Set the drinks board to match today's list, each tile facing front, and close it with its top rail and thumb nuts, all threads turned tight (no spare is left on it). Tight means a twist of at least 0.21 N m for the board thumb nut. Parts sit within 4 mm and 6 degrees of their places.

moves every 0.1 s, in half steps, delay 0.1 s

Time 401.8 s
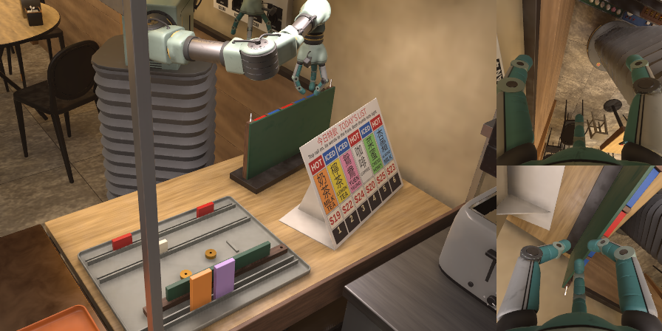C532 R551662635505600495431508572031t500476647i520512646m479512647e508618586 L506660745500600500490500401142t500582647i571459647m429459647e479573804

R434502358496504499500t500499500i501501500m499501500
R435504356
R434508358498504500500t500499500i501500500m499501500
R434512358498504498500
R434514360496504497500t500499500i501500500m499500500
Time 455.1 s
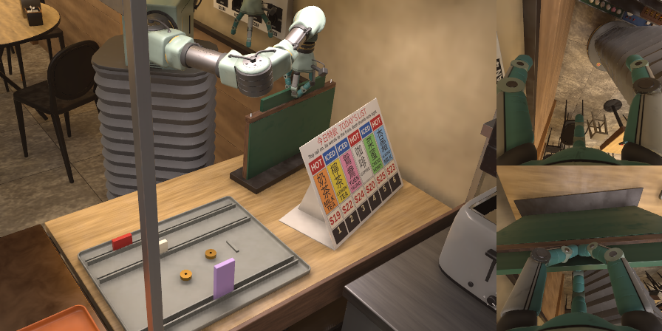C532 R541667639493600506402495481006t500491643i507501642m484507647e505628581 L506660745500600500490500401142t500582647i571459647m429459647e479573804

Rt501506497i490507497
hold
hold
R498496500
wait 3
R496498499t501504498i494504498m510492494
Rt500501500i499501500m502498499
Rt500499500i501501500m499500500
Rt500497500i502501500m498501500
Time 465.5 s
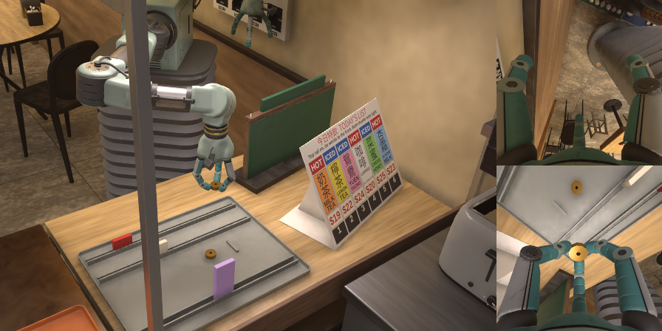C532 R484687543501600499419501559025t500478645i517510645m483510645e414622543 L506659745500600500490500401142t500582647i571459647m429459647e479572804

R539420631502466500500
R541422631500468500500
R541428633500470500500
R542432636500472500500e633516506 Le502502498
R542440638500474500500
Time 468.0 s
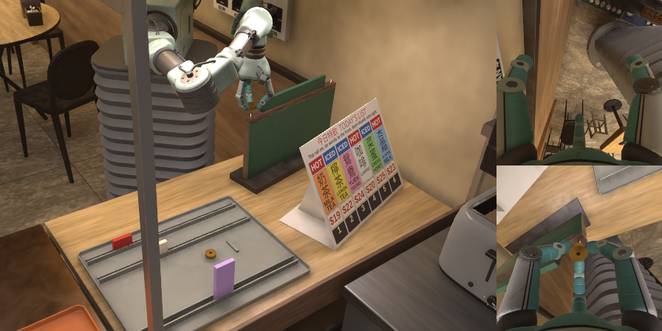C532 R506662606501600500403501525025t500478645i517510645m483510645e470627551 L506660745500600500490500401142t500582647i571459647m429459647e479573804

R494510499494496501500
R496510499496486499500
R496510499498474500500
R498510500500462500500
R496510501500456500500
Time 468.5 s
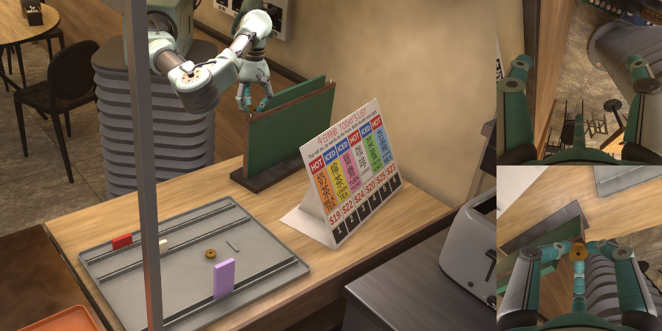C532 R506664606500600497402501520025t500478645i517510645m483510645e470627551 L506660745500600500490500401142t500582647i571459647m429459647e479573804

R498510502500450500500i496497498m503498499
R496510501500448498500
R498510500500448498500
R498510500500452500500
R498506500500466500500
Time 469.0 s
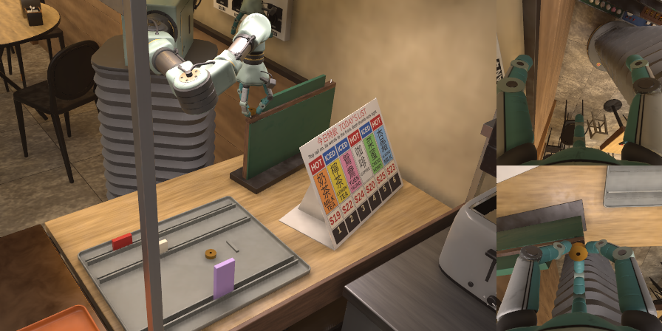C532 R506667606501600498401501488025t500478645i517510645m483510645e469627550 L506660745500600500490500401142t500582647i571459647m429459647e479573804

hold
hold
hold
hold
R500500502502542500500i498496498m504499499
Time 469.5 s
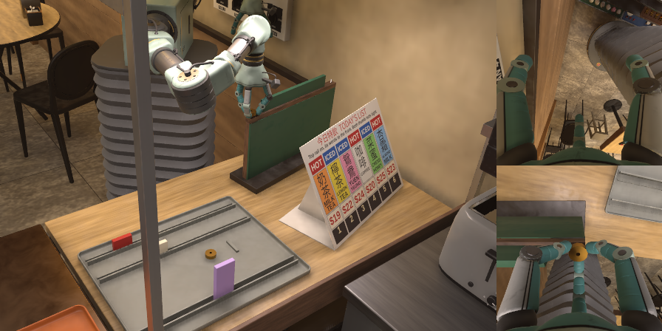C532 R506667606502600498404501474025t500478645i516510645m482509645e468627550 L506660745500600500490500401142t500582647i571459647m429459647e479573804

R500500502504584503500t500506498i494494496m507497497
R500500502504620501500t500508497i491492495m510495496
R500500500504636501500
R500500500502642500500t500508497i490494495m508493496
R500500500500636500500t500506498i492495497m506495497
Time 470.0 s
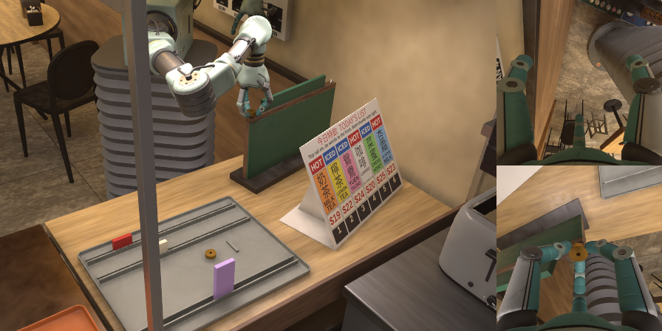C532 R506668606500600499403500523023t500479645i517509644m484511645e469629550 L506660745500600500490500401142t500582647i571459647m429459647e479573804

R498500500500602500500t500502499i497498499m502498499e506514503
Rt500499500i501500500m499500500
Rt500497500i502501500m498501500
Ri502501500m498501500
hold
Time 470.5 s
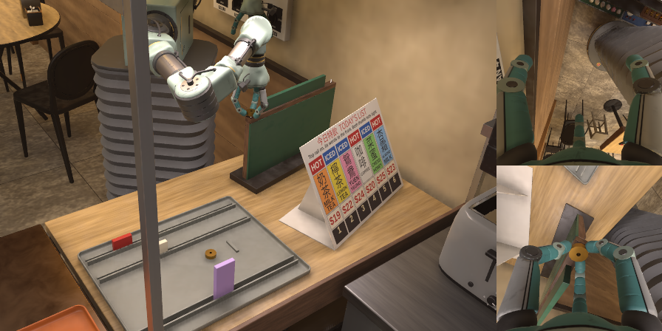C532 R506668606500600500434500575026t500477645i518510645m483512645e470632551 L506660745500600500490500401142t500582647i571459647m429459647e479573804

R498496500500494500500
R498482500500462500500
R498464500500422500500
R498444500500386500500
R498432502500364500500t500501502i500500502m501498501
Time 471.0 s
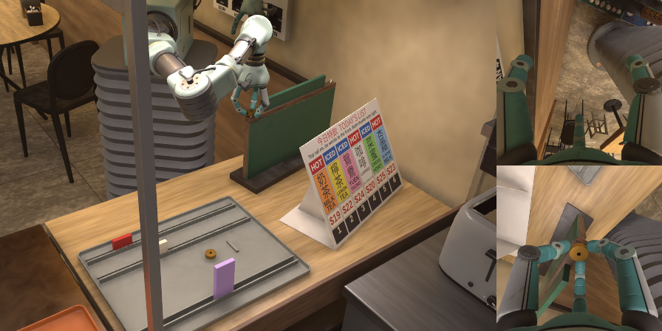C532 R506666606500600500425500566029t500476645i519510645m481513645e470630551 L506660745500600500490500401142t500582647i571459647m429459647e479573804

R498444502500354500500t500509501i493497502m507494501
R498464502500348500500i492496501m508494501
R496484501500346500500t500509500i493497500m506496500
R498492500500344500500t500503499i495497498m505497498
R498496500500342500500t500502500i498499500m502498500
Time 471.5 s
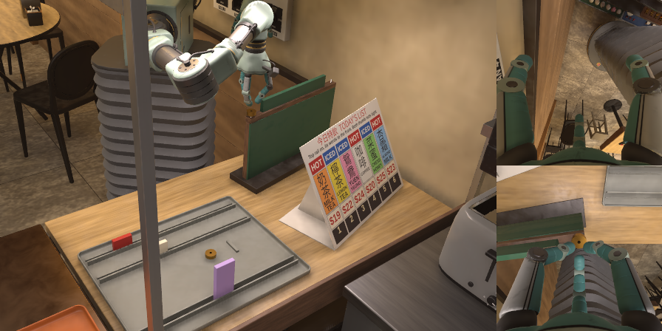C532 R506658606500600499402500478014t500485646i513507647m488507647e469620550 L506660745500600500490500401142t500582647i571459647m429459647e479573804

R498498500500342500500t500501499i498499499m503498499
R498498502500342500500t500505498i493496497m507496497
R498498502500342500500t500499500i499500500m501500500
R498498502502344500500t500503499i496497498m504498498
R496498499502344500500t500500502i502501502m497502502
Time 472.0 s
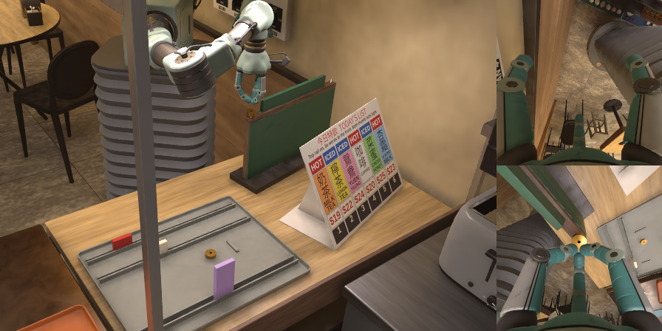C532 R506657606500600500459500409003t500488645i508505645m493504645e467615550 L506660745500600500490500401142t500582647i571459647m429459647e479573804

R498498500500344500500t500501500i499499500m501499500
R498498500500342500500t500504498i494497497m506496497
R498508500500342500500t500500501i501501501m498501501
R498520502500342500500
R496530501500342500500
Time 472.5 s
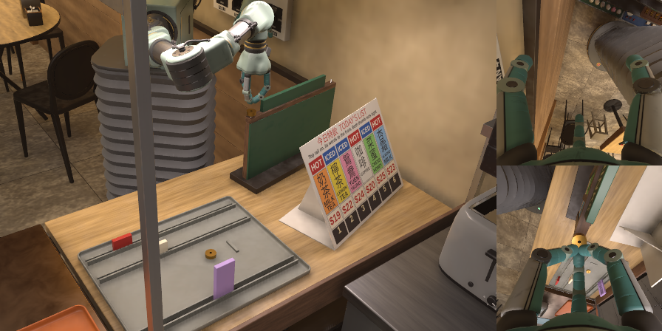C532 R506658606500600500566500425001t500490645i507504645m494503645e466612550 L506660745500600500490500401142t500582647i571459647m429459647e479573804

R498534502500350500500
R498530500500388500500
R498526500
hold
hold
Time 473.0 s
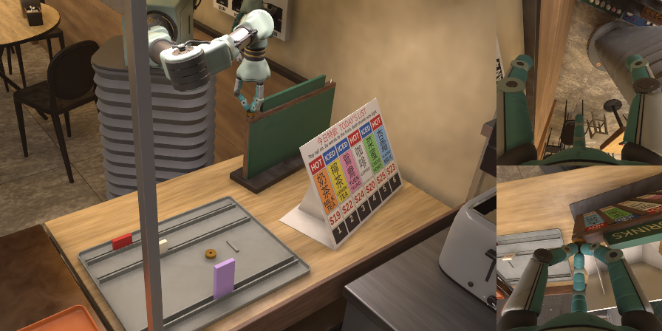C532 R506663606500600500600500498006t500489647i509506646m490505646e465613549 L506660745500600500490500401142t500582647i571459647m429459647e479573804

R498510500t500499500
hold
Ri502500501
Rt500499501i502500501m500501501
R498508500500508500500t500499501
R498508500500550500500
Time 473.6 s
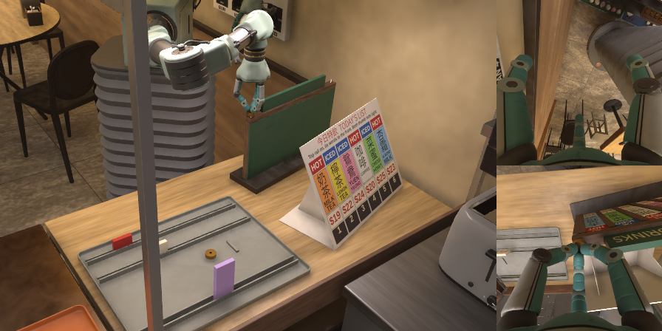C532 R506664606500600500600500505006t500489646i509506646m490505646e465613549 L506660745500600500490500401142t500582647i571459647m429459647e479573804

R498508500500598500500m500502501
R498508500502638500500i502500501
R498508500502658500500
R498508500500666500500t500498501
R498508500500670500500i502501501
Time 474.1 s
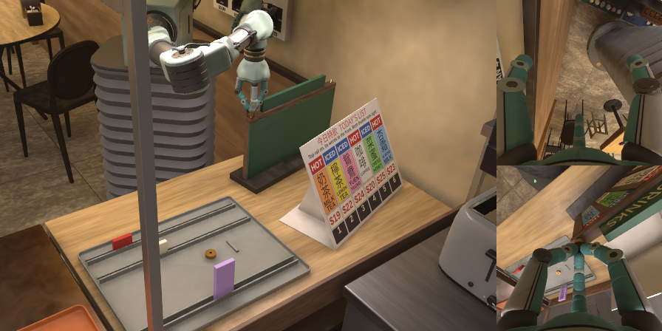C532 R506664606500600500587500450005t500489646i510505646m491505646e465615549 L506660745500600500490500401142t500582647i571459647m429459647e479573804

R498508500500672500500
R498508500500672500500
R498508500500672500500m498502502
R498508500500672500500i502501502
R498508500500672500500t500498502
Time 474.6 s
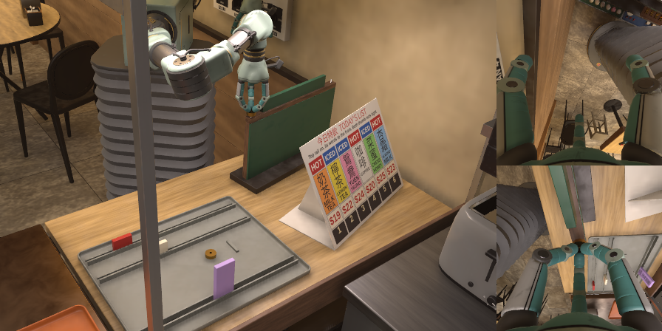C532 R506664606501600500495500400006t500489646i510505646m491505646e466618549 L506660745500600500490500401142t500582647i571459647m429459647e479573804

R498508500500672500500i502502502
R498508500500672500500
R496510499500672502500t500497501m497502501
R496510497500672502500
R496510499502672502500
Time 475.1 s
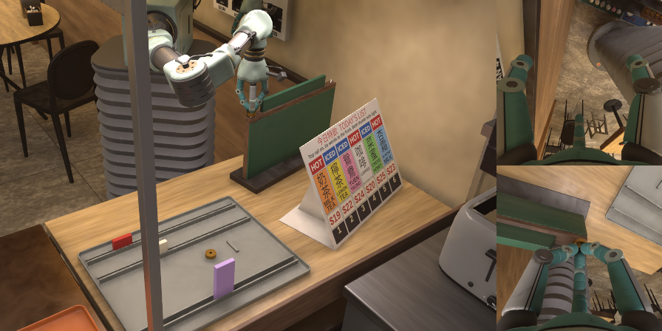C532 R506664606501600500408501460005t500489647i510505647m491506647e468622550 L506660745500600500490500401142t500582647i571459647m429459647e479573804

R496508499500672500500i502503501
R496508499500672500500m497502501
R496508499500672502500t500497501m497502501
R496508499502664502500i502504502m497502502
R496502499502622502500
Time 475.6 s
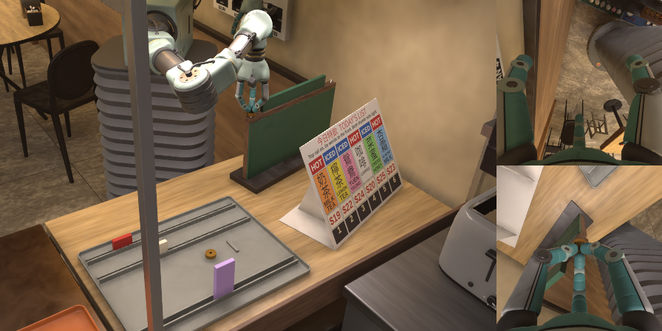C532 R506664606501600499417501555006t500489646i510505646m490506646e470627551 L506660745500600500490500401142t500582647i571459647m429459647e479573804

R496494499500566502500
R496494499500486502500
R496494501500416500500
R496496501500368500500t500501500i501502501
R496496501500346500500t500502499m498500500
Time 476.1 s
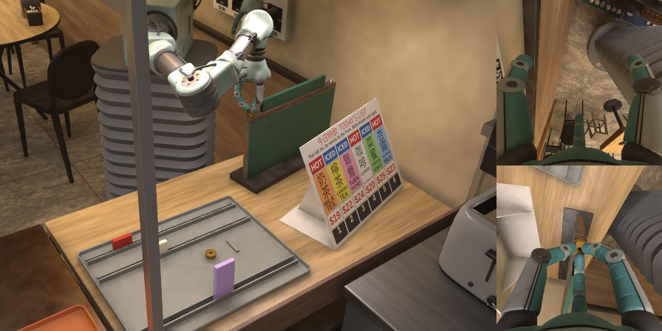C532 R506663606499600500449500586011t500486647i511508648m489507648e470629551 L506660745500600500490500401142t500582647i571459647m429459647e479573804

R496496501500336500500i500499500m500499500
R498498500500334500500i499498499m501499499
R498498500500332500500t500501500i499497499m502499499
R498498500500332500500i499498499m502499499
R498496502502332500500
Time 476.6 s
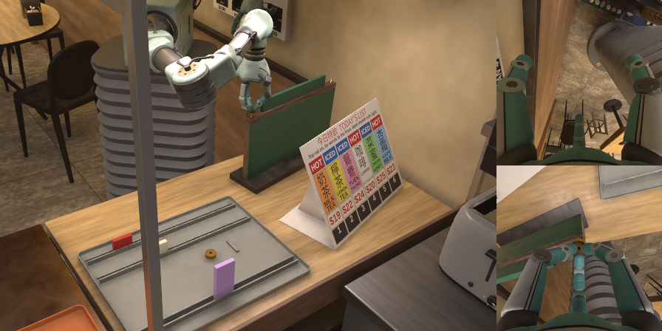C532 R506663606500600499400500499009t500488647i511507647m489506647e468623550 L506659745500600500490500401142t500582647i571459647m429459647e479573804

R498496502502332500500
R498498502502332500500
R498498500500332498500
R498498500500332498500
R498498500500332498500
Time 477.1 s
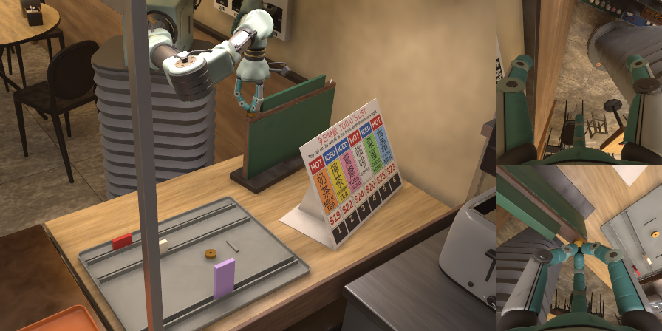C532 R506663606500600500456500410007t500489647i510506647m490506647e467618549 L506660745500600500490500401142t500582647i571459647m429459647e479573804

R498498502500330500500
R498498502500330500500
R498496500500332500500
R498496500500332500500
R498498500500332500500
